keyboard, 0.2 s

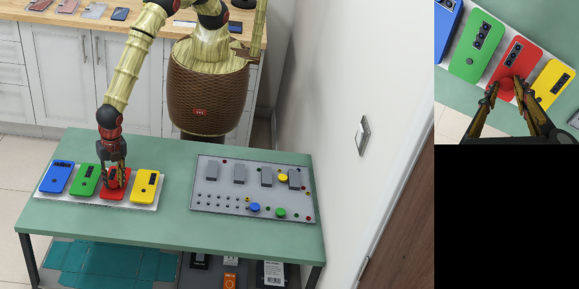R -257 1151 1207, 0 100 0, 87 0 49, 36. Base. Camera 1220, 6 62 78, 100 -9 0

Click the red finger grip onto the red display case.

> z10
